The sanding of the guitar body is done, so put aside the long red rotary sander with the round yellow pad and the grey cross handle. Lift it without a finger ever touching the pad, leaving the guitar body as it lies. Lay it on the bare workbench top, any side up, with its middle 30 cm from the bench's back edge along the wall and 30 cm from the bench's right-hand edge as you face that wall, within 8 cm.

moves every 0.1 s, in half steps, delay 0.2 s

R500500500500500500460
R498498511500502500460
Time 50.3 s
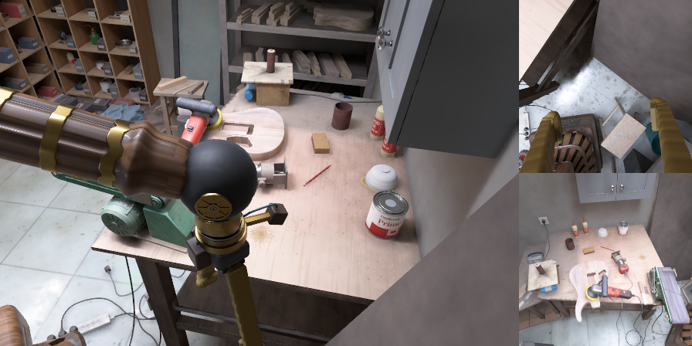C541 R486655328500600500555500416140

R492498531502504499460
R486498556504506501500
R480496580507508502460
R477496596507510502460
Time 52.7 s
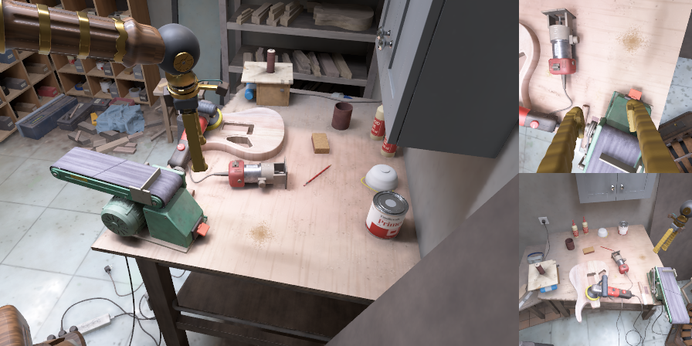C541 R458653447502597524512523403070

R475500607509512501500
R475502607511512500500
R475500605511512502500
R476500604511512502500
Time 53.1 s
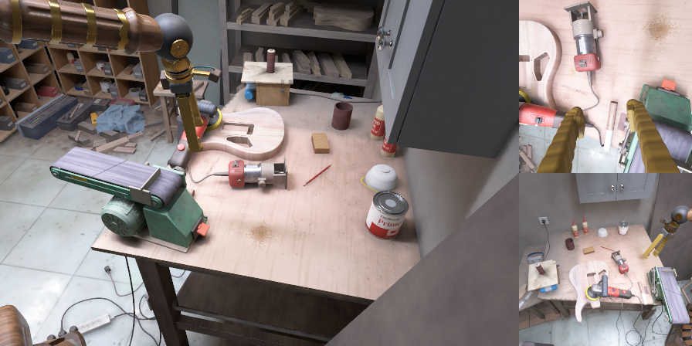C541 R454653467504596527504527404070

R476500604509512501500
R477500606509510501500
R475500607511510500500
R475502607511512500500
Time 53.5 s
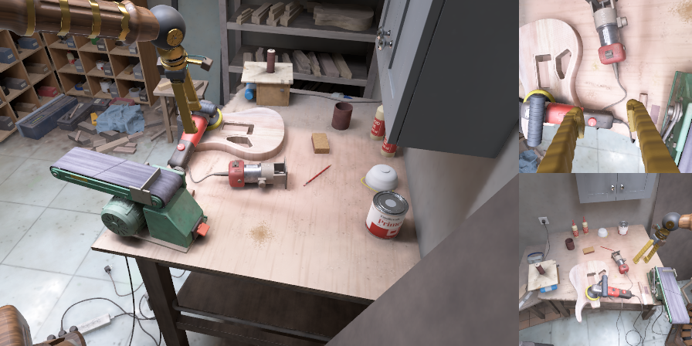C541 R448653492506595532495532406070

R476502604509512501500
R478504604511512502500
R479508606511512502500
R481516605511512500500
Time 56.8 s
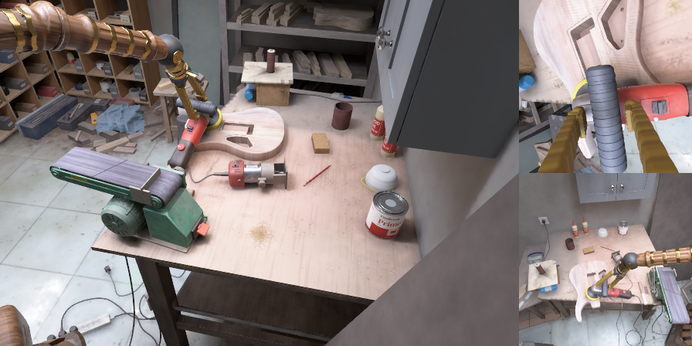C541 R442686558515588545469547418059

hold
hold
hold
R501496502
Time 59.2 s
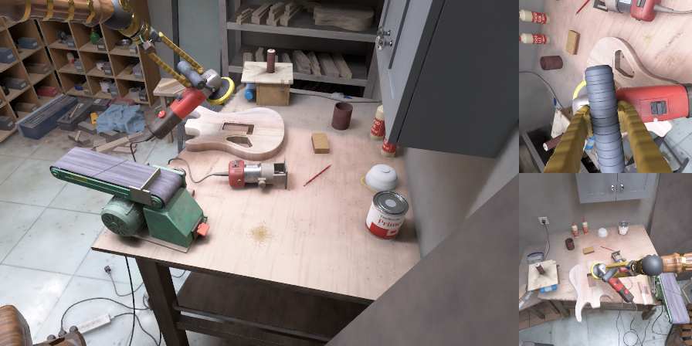C541 R444645544558576530432565466038

R501474497501516504500
R501480497
hold
hold
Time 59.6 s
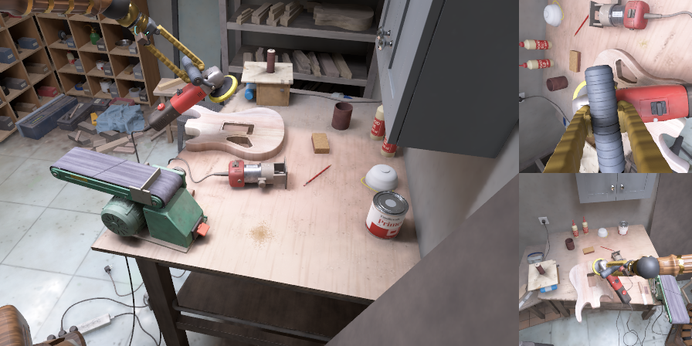C541 R445642543561576522428565476038

hold
hold
hold
R497490497501500502500
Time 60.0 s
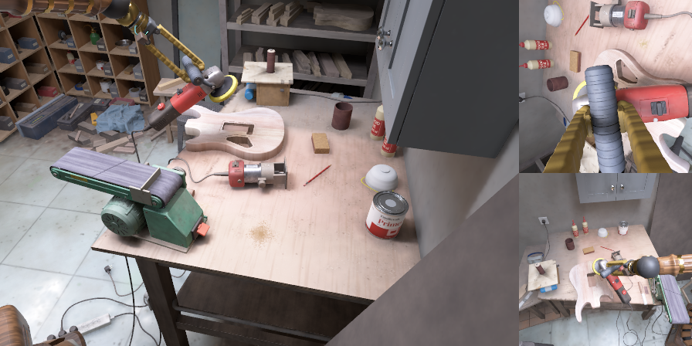C541 R445641543561576523428565475038

hold
hold
hold
hold
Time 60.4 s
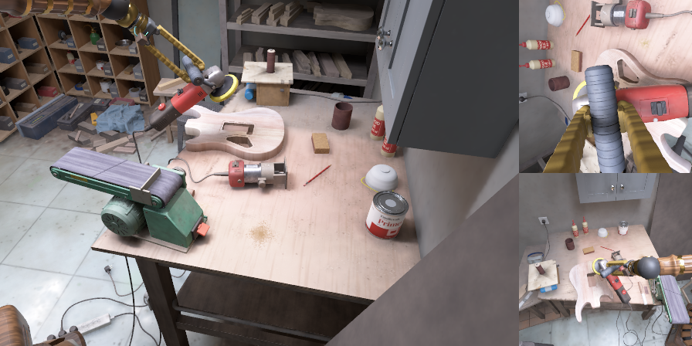C541 R445641543561575523429566476038

hold
R511490490
R526490478499504503500
R545490465499506503500
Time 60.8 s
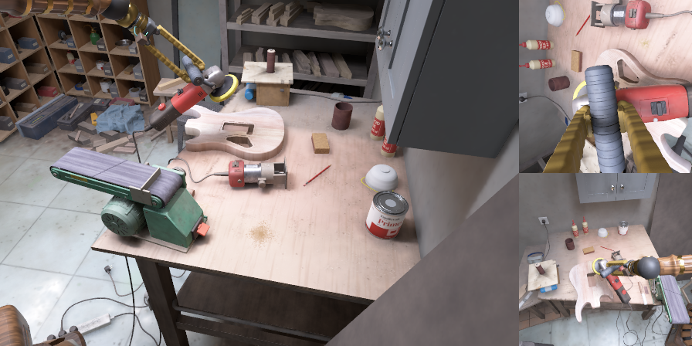C541 R446641543561575523429566476038

R559490457499508503500
R574488447499508504500
R582488440498510505500
R586490437499510503500
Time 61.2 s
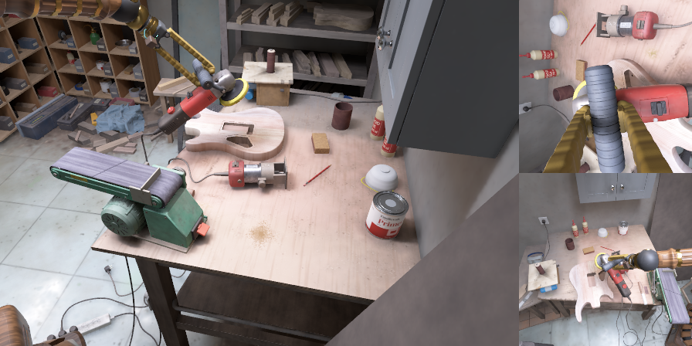C541 R459642534562576519427565479038

R586492439500510500500
R586490439499508503500
R586490439499506503500
R588492438
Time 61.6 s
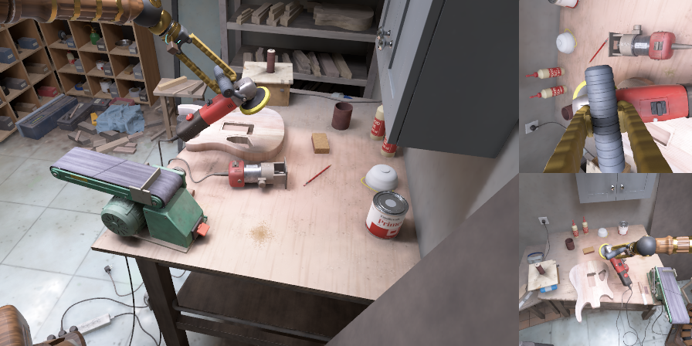C541 R478642521563576515426565483038

R586492439500502500500
R586490437
R586490439499502503500
R588490438
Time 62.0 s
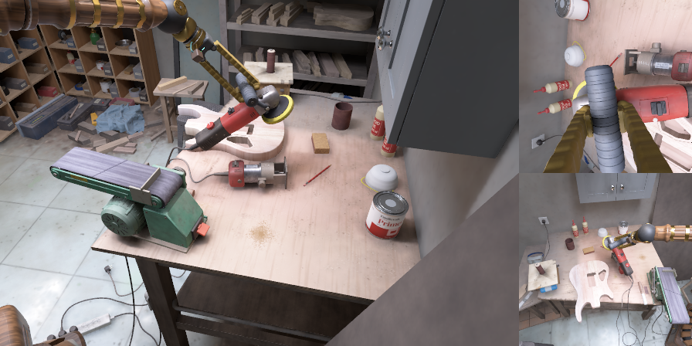C541 R498642507563577514425564483038

R586490439
R586488439
R588492438
R588492438
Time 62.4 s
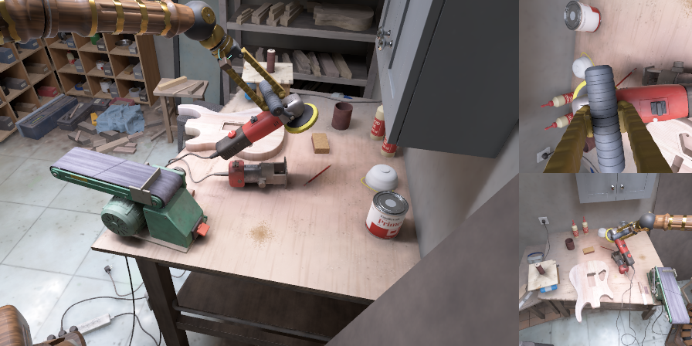C541 R517642494562577514425564484038

R586492437
R586496439
R587506441
R581522443
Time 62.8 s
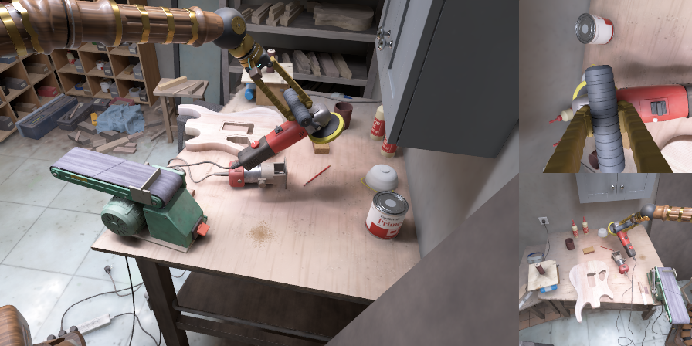C541 R537643481562577514425564484038

R572536446
R562558454
R547572466
R526576478
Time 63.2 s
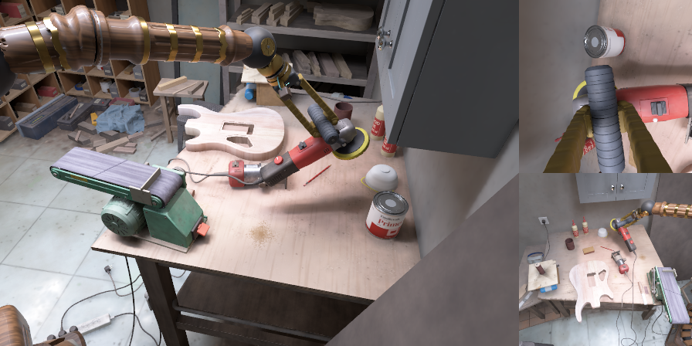C541 R554653470563576514425565485038

R512570487
R504558494
R502550499498500505500
R504540501496500508500
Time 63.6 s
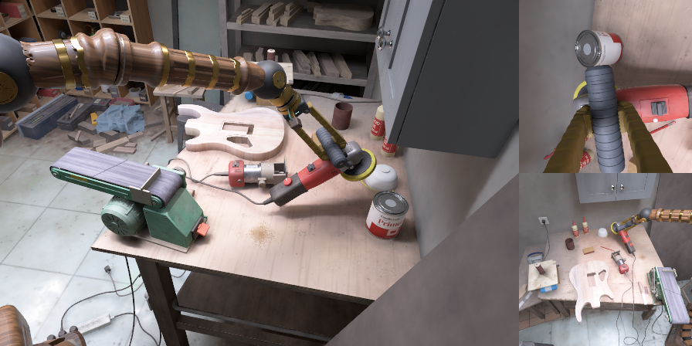C541 R558670467564576514426565485038

R511532502495498510500
R519526506496500512500
R524524506497500514500
R525520506497500514500
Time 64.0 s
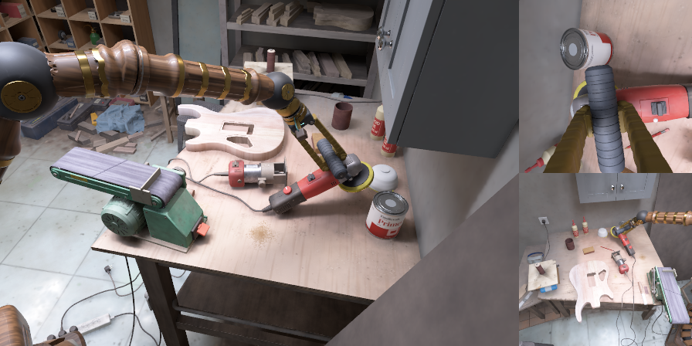C541 R560679467558581512421559483038

R525520506498500513500
R524520506497500514500
R524522506497500514500
R525522504497500514500
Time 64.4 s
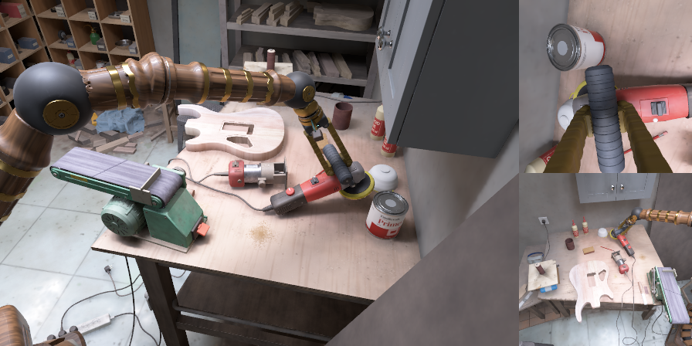C541 R567686469546588510414547482038

R525520504497500516500
R520516503497498514500
R514512503497498510500
R508510504
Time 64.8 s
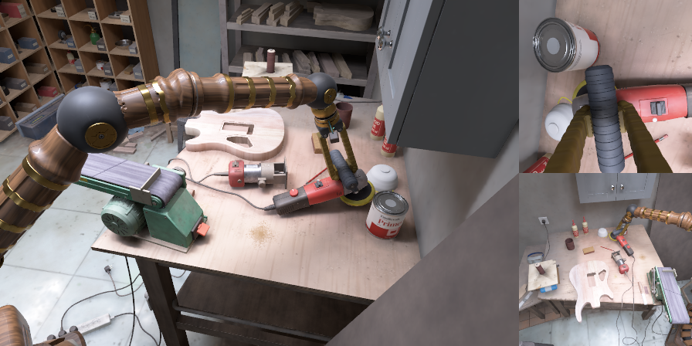C541 R572692470535593507409536481038

R504508501499498503500
R500504500
hold
hold
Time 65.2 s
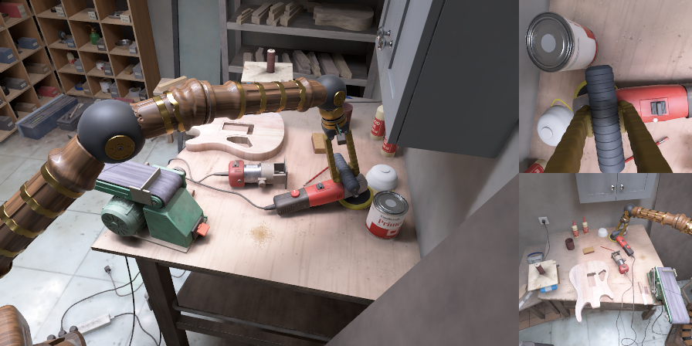C541 R573696470532595507407532480038

hold
R502504499502500499537
hold
R502502499
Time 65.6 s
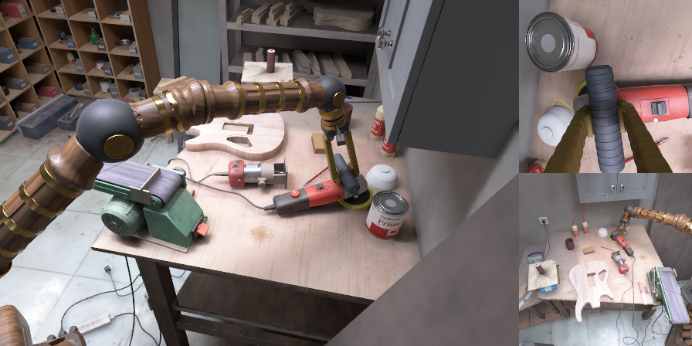C541 R573696470532594507408533481037

hold
R500500500
R498498501
R498498501
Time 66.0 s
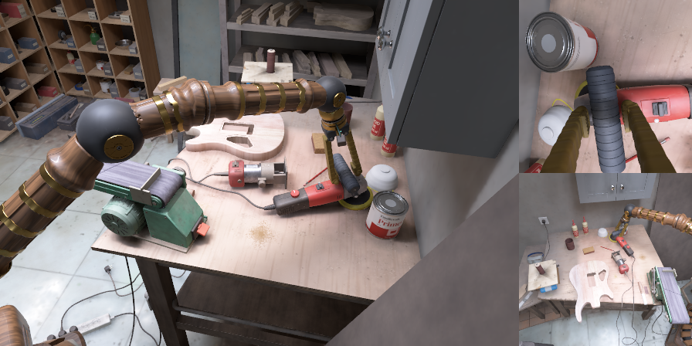C541 R573696470533594507408533481062

R500498500
R500498500
R497494499
R493480498
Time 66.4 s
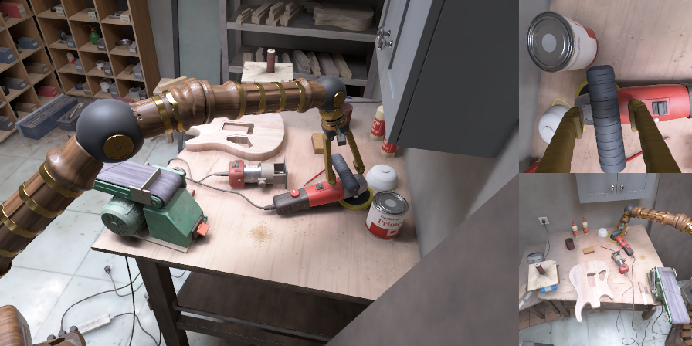C541 R573695470533594507408533481075

R489464498
R477444496
R466428495
R451420499
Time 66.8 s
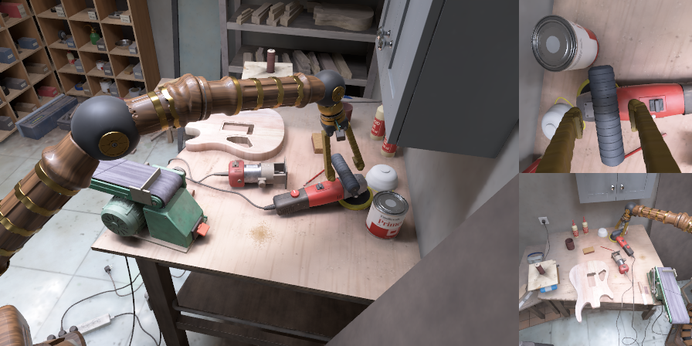C541 R571688470533594507408533481075

R441432502
R444446505
R458464502498500501500
R477482500
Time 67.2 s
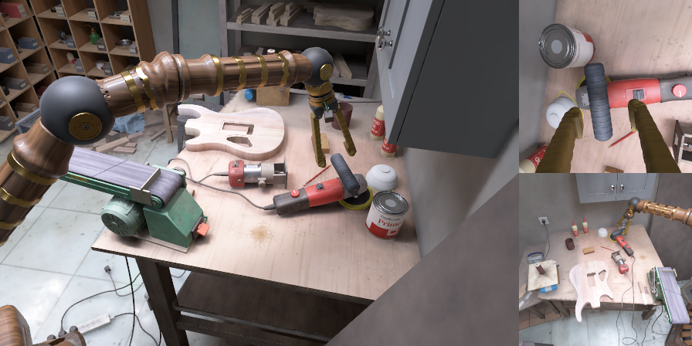C541 R560673470533594508408534481075

hold
hold
hold
hold
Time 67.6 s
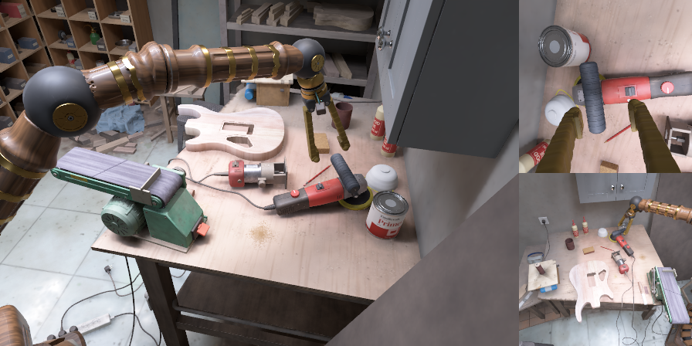C541 R557671470533594507408534481075

hold
hold
hold
hold
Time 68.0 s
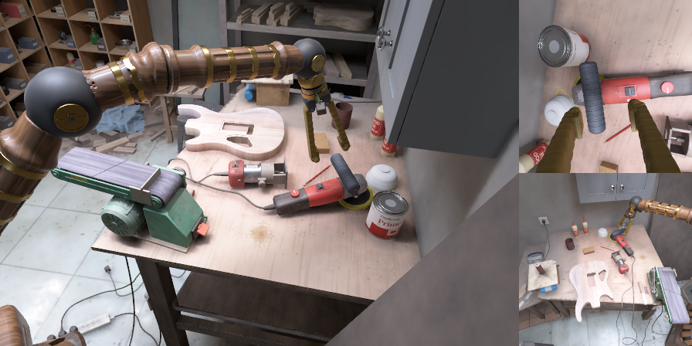C541 R557671470533594507408533481075

hold
hold
hold
hold
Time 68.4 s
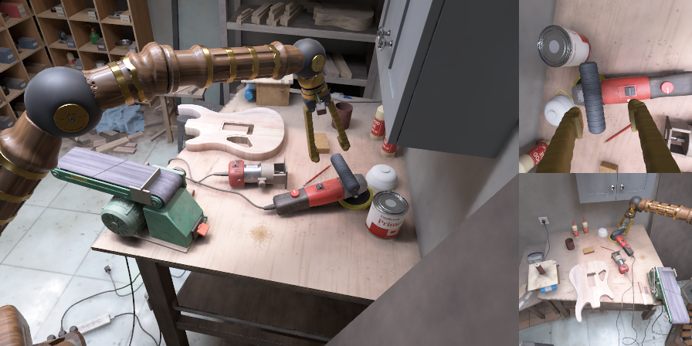C541 R557671470533594507408533481075

done
